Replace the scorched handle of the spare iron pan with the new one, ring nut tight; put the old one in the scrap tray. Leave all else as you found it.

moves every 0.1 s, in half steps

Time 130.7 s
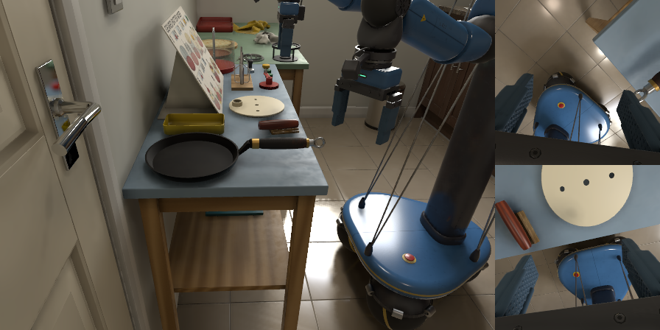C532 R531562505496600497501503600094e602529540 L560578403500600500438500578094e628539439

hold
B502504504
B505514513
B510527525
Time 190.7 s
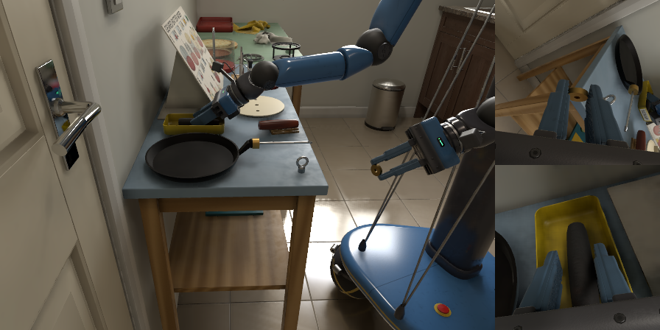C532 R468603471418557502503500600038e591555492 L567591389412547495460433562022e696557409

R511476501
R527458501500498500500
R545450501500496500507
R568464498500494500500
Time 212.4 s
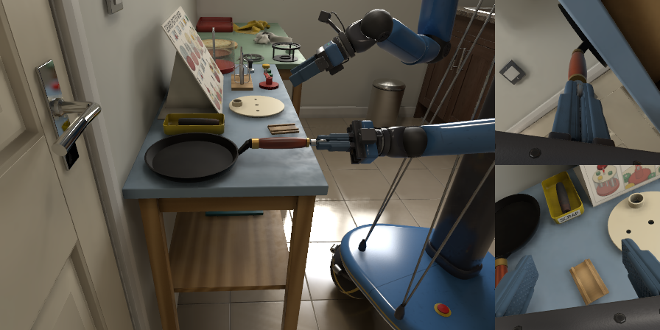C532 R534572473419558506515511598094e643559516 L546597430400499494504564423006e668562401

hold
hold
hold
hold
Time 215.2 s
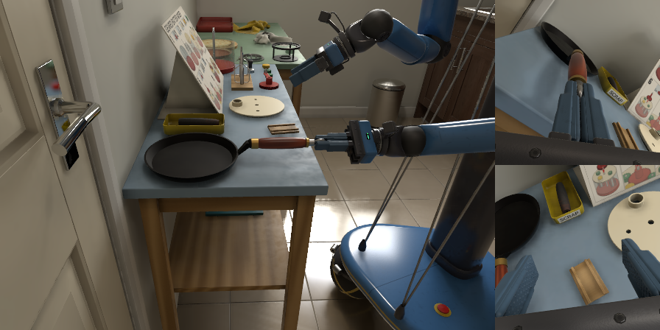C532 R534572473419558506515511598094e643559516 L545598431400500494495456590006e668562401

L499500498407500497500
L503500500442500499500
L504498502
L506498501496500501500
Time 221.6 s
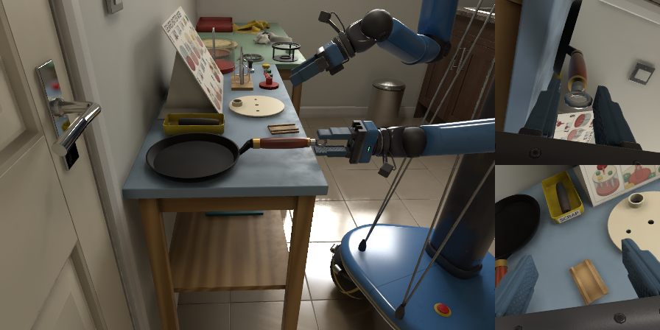C532 R534572473419558506515511598094e643559516 L546598431400499494502403476038e668562401

L500500500609500506500
L500498500609500506500
L500498500609500506462
L500500500609502506500
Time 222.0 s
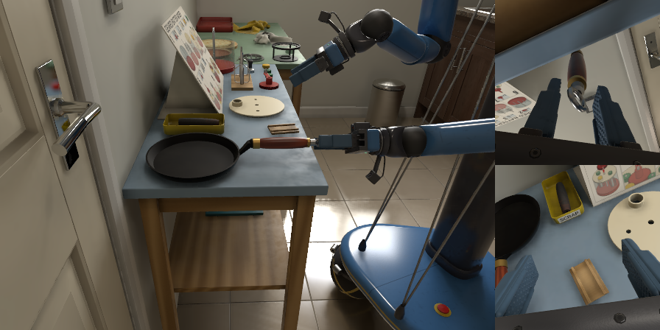C532 R534572473419558506515511598094e643559516 L546597430400499494506453412038e668562401

L500500500602502506500
L500500500562500503500
L500500500521500501500
hold
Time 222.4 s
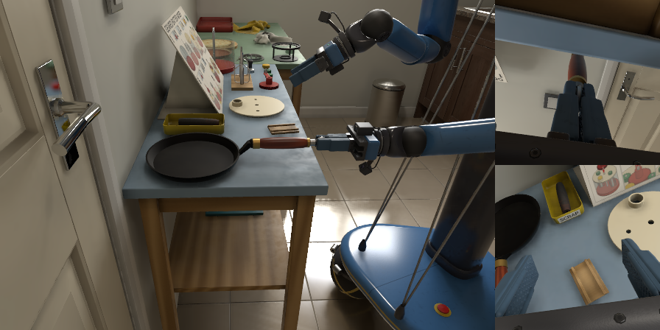C532 R534572473419558506515511598094e643559516 L546598431400499494506500400006e668562401

hold
hold
hold
hold
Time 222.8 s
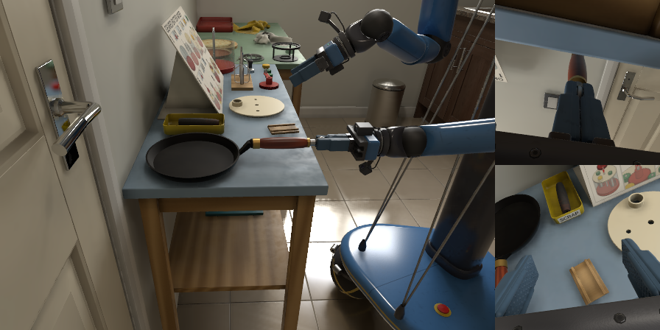C532 R534572473419558506515511598094e643559516 L546598431400499494506500400006e668562401

hold
L500500500453500497500
L500500500408500496500
L500500500391500494500
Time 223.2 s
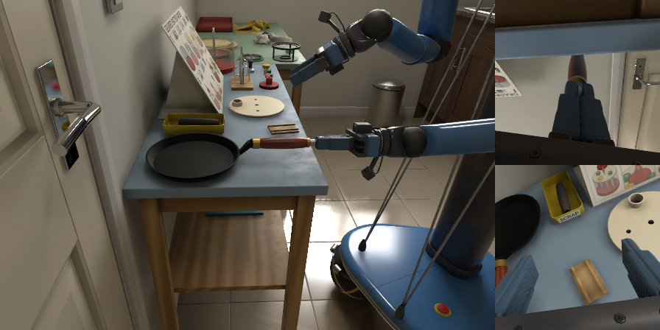C532 R534572473419558506515511598094e643559516 L546598430400499494505466406006e668562401

L500498500391498494500
L500500500391498494500
L500500500391498494500
L500500500391500494500
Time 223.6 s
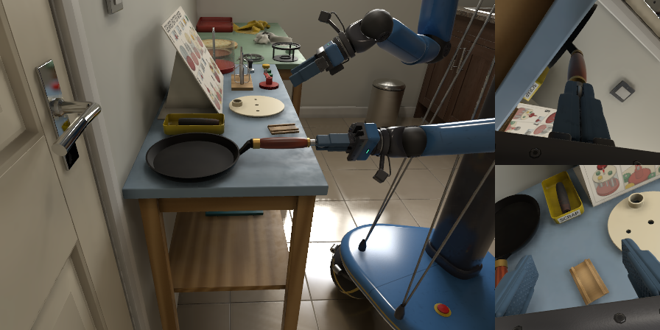C532 R534572473419558506515511598094e643559516 L546598430400499494503412452006e668562401

L500500500391500494500
L500500500391498494500
L500500500391498494500
L500500500391500494500
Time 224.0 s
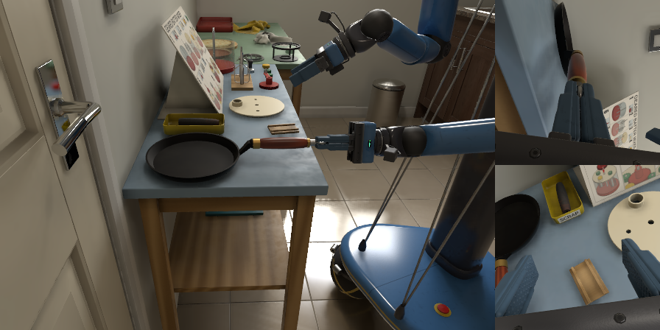C532 R534572473419558506515511598094e643559516 L546597431400500494498406533006e668562401

L500500500391500494500
L500500500391498494500
L500500500394498495532
L500500500411500496500
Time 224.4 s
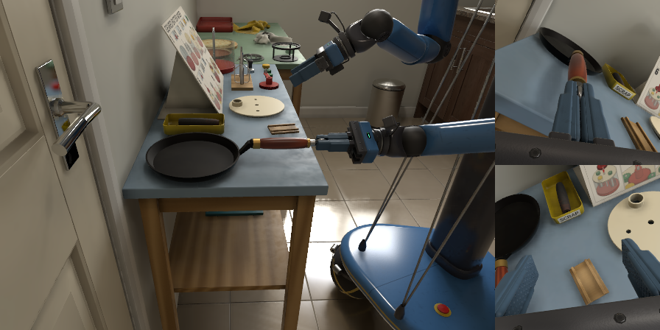C532 R534572473419558506515511598094e643559516 L546598431400500494495460592006e668562401

L500500500439500496500
L500498500490500501500
L500500500539500504500
L499500498576500504500
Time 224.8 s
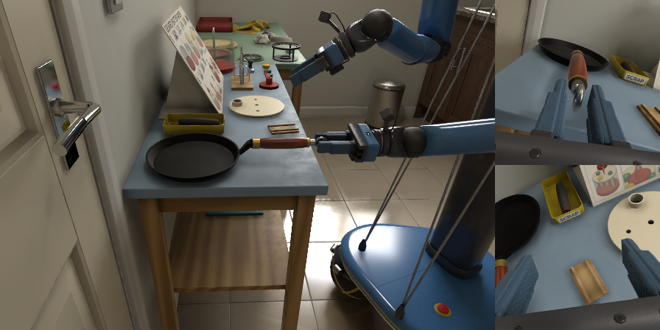C532 R534572473419558506515511598094e643559516 L546598431400499494494487599025e668562401

L500498500599500506500
L500498500609500506500
L500500500609502506500
L500500500609502506500
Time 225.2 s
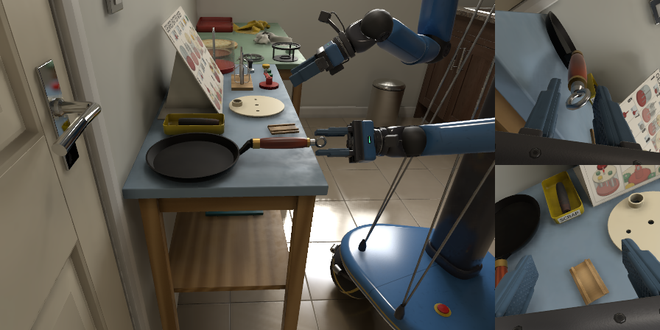C532 R534572473419558506515511598094e643559516 L546597431400499494497417555038e668562401

L500500500609500506500
L500500500609500506500
L500500500609500506500
L500498500609500506500
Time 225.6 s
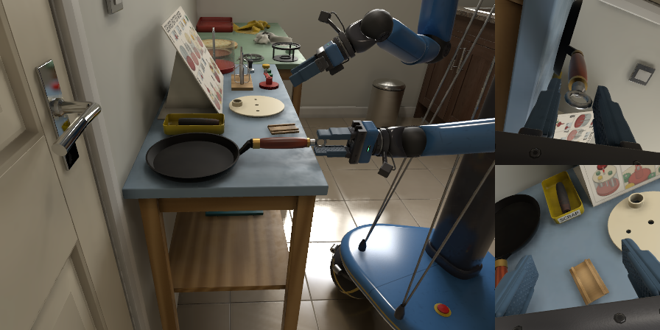C532 R534572473419558506515511598094e643559516 L546598431400499494501401486038e668562401

L500498500609502506500
L500500500609502506500
L500500500609500506462
L500500500609500506500
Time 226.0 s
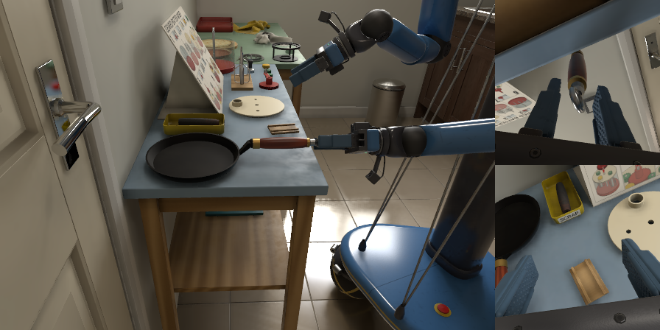C532 R534572473419558506515511598094e643559516 L546597430400500494505453412038e668562401

L500500500602500506500
L500500500562500503500
hold
L500500500503500500500
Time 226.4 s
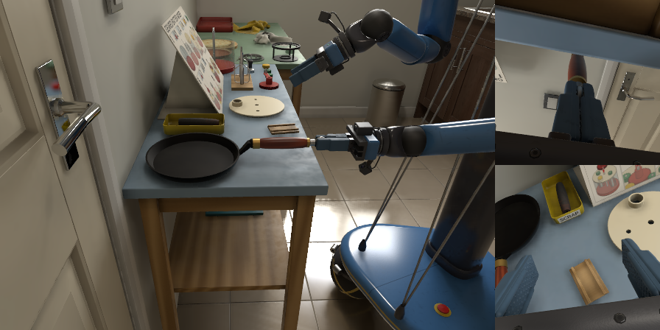C532 R534572473419558506515511598094e643559516 L546598431400500494506500400006e668562401

hold
hold
hold
hold
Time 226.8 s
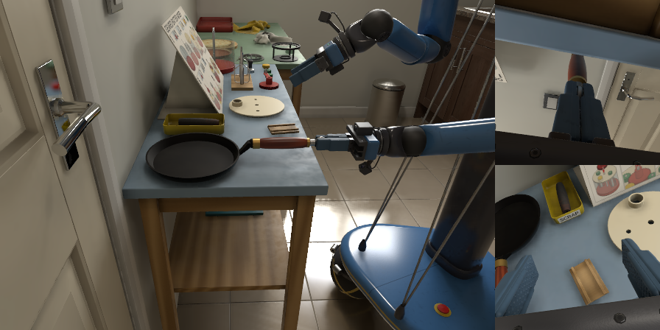C532 R534572473419558506515511598094e643559516 L546598431400500494506500400006e668562401

L500500500453500497500
L500500500408500496500
L500500500391500494500
L500498500391500494500
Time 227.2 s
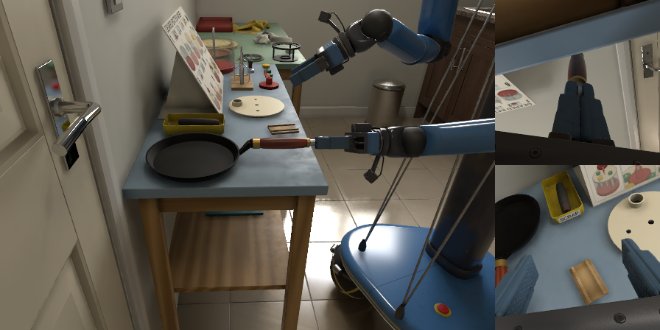C532 R534572473419558506515511598094e643559516 L546598430400500494505447415006e668562401

L500500500391500494500
L500500500391500494500
L500500500391500494500
L500500500391500494500
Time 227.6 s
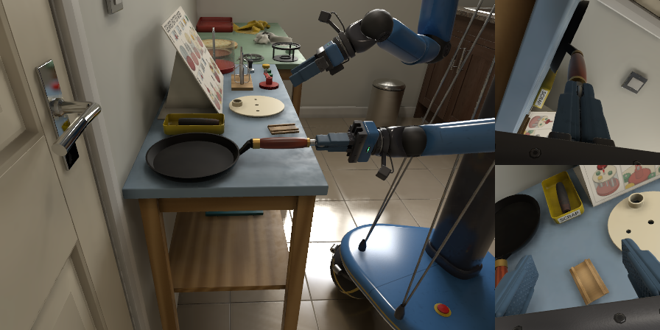C532 R534572473419558506515511598094e643559516 L546597430400500494501402481006e668562401

L500500500391500494500
L500500500391500494500
L500500500390500496500
L500500500390500496500
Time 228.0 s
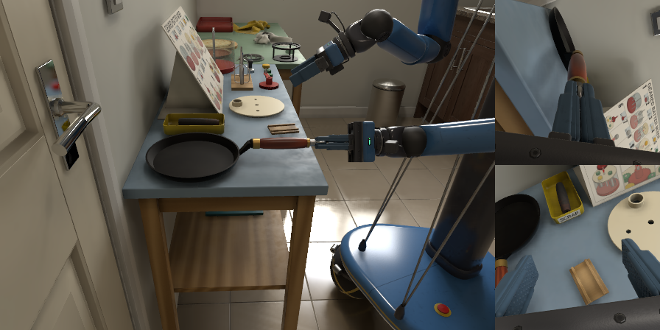C532 R534572473419558506515511598094e643559516 L546598430400499494497420561006e668562401

L500500500391498494500
L500500500394498495532
L500500500412500495500
L500500500441500497500
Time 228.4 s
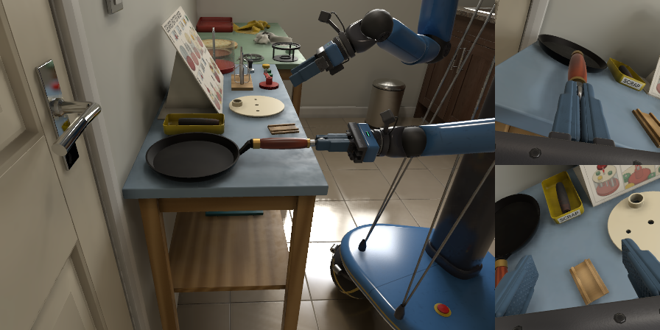C532 R534572473419558506515511598094e643559516 L546598430400500494494485599006e668562401

L500500500490500501500
L498498501538500502500
L500498500576500504500
L500498500600500505500
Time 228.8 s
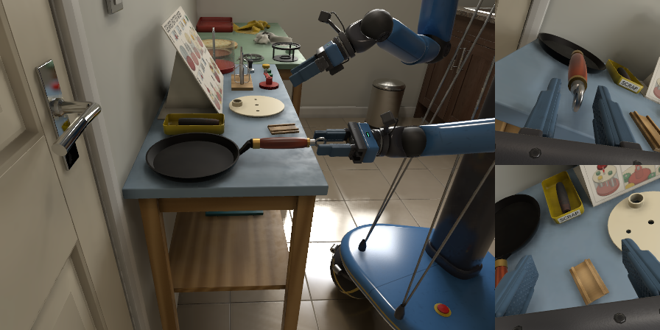C532 R534572473419558506515511598094e643559516 L546598430400499494495464593038e668562401

L500500500607500507500
L500500500609500506500
L500500500609502506500
L500500500609502506500
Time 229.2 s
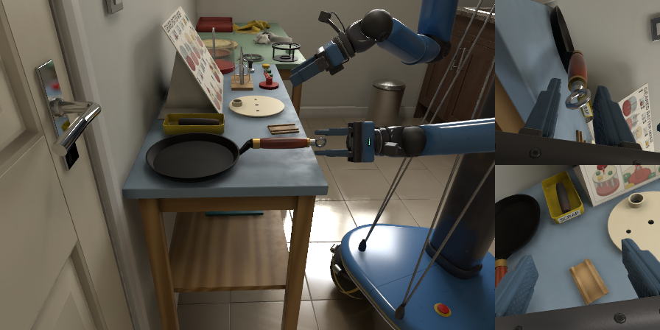C532 R534572473419558506515511598094e643559516 L546597430400500494498411546038e668562401

L500500500609500506500
L500498500609500506500
L500500500609500506500
L500500500609500506500
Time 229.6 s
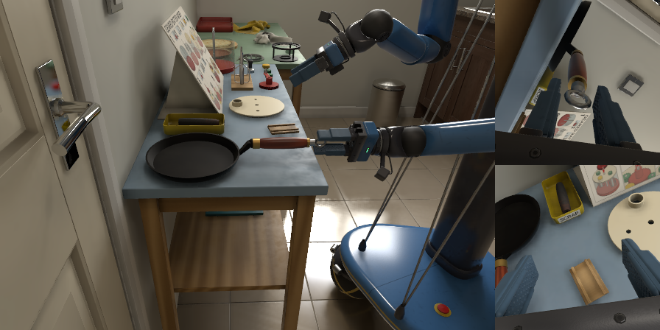C532 R534572473419558506515511598094e643559516 L546598430400500494503410456038e668562401

L500500500609502506500
L500498500609502506462
L502500499609500506500
L501500502602500506500
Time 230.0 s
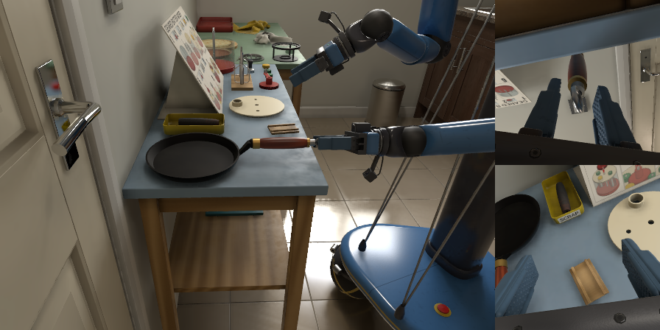C532 R534572473419558506515511598094e643559516 L546598430400500494506472404038e668562401

L500500500564500504500
hold
L500500500
hold
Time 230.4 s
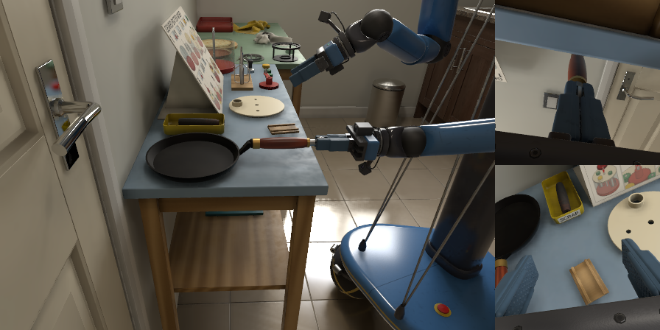C532 R534572473419558506515511598094e643559516 L546598430400499494506500400006e668562401

hold
hold
L500500500453500497500
L500500500407500494500
L500500500393500493500
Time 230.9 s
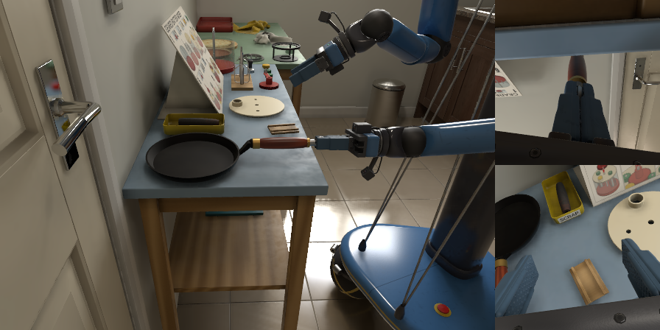C532 R534572473419558506515511598094e643559516 L546598430400499494506466406006e668562401

L500500500393498493500
L500500500391498494500
L500500500391498494500
L500500500391498494500
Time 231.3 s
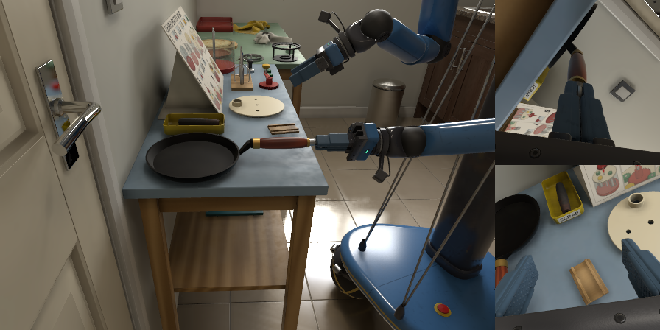C532 R534572473419558506515511598094e643559516 L546598431400499494503408462006e668562401

L500500500391498494500
L500500500391500494500
L500500500391500494500
L500500500391498494500
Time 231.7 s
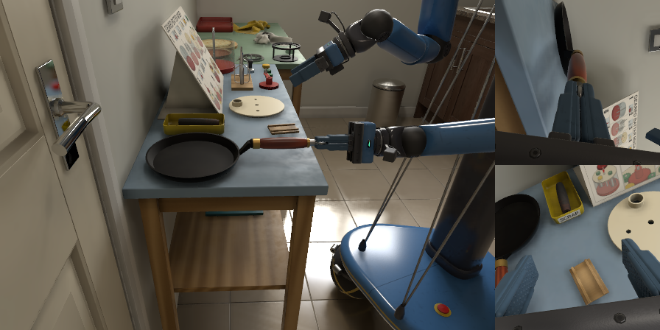C532 R534572473419558506515511598094e643559516 L546598431400500495498409542006e668562401

L500500500390498496500
L499500498390500496500
L499498498394500495532
L500498500412498495500
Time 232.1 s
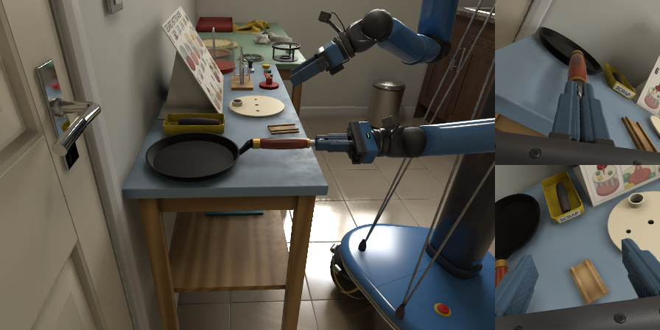C532 R534572473419558506515511598094e643559516 L546598430400500495495461592006e668562401

L500500500439498499500
L500500500490500501500
L500498500538500502500
L500498500576500504500
